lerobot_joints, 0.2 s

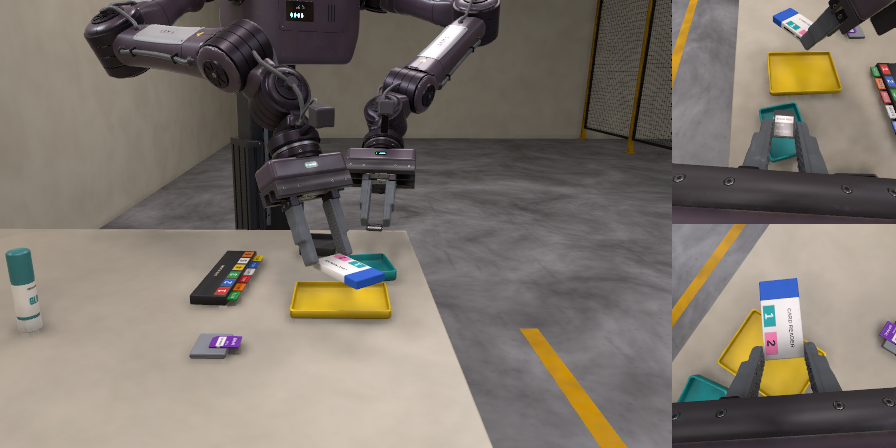R joints 46 43 -50 73 -51 -33 85, 658 -294 76, 49 4 -87, 6 -100 -1, 41. L joints 74 10 -113 80 -11 -29 -81, 567 -149 79, 57 -52 -64, -67 -74 0, 23. Torso joints 785. Camera 1196 -629 294, -81 52 -28, 54 84 0
{"right_j1.pos": 46.3, "right_j2.pos": 43.4, "right_j3.pos": -49.7, "right_j4.pos": 72.9, "right_j5.pos": -51.4, "right_j6.pos": -32.8, "right_j7.pos": 84.9, "right_grip.pos": 37, "left_j1.pos": 73.9, "left_j2.pos": 9.7, "left_j3.pos": -112.8, "left_j4.pos": 79.7, "left_j5.pos": -11.3, "left_j6.pos": -28.9, "left_j7.pos": -80.8, "left_grip.pos": 21, "t1.pos": 784.8}

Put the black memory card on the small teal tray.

{"right_j1.pos": 49.2, "right_j2.pos": 38.5, "right_j3.pos": -48.6, "right_j4.pos": 61.5, "right_j5.pos": -48.1, "right_j6.pos": -37.9, "right_j7.pos": 88.4, "right_grip.pos": 28, "left_j1.pos": 69.6, "left_j2.pos": 7.9, "left_j3.pos": -110.2, "left_j4.pos": 83.8, "left_j5.pos": -13.4, "left_j6.pos": -46.3, "left_j7.pos": -74.0, "left_grip.pos": 12, "t1.pos": 784.8}
